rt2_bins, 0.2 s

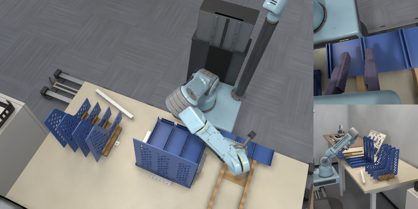R 307 251 77, -78 2 -62, 3 100 0, 26. Base. Camera 912 112 1252, -47 -21 -86, -40 92 -1

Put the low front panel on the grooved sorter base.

0 128 128 119 129 129 130 162 128 128 128
